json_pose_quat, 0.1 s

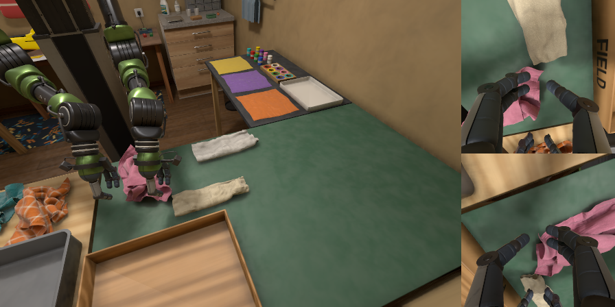R 596 95 80, 0 0 -100, -98 21 0, 26, tips 0 -22 145, 12 21 147, -12 21 147. L 643 249 82, 0 0 -100, 92 -39 0, 25, tips 0 22 145, 12 -21 146, -12 -21 146. Base. Camera 1090 342 600, -68 21 -70, 33 94 -4
{"right": {"position": [0.596, 0.095, 0.080], "rotation": [0.000, -0.628, 0.778, 0.001], "gripper": 0.026, "thumb": [0.000, -0.022, 0.145], "index": [0.012, 0.021, 0.147], "middle": [-0.012, 0.021, 0.147]}, "left": {"position": [0.643, 0.249, 0.082], "rotation": [0.000, -0.833, -0.553, -0.002], "gripper": 0.025, "thumb": [0.000, 0.022, 0.145], "index": [0.012, -0.021, 0.146], "middle": [-0.012, -0.021, 0.146]}, "base": [0.000, 0.000, 0.000]}

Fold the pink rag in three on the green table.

{"right": {"position": [0.597, 0.095, 0.055], "thumb": [0.000, -0.023, 0.145]}, "left": {"position": [0.644, 0.249, 0.057], "rotation": [0.000, -0.832, -0.555, -0.001], "middle": [-0.012, -0.020, 0.146]}}
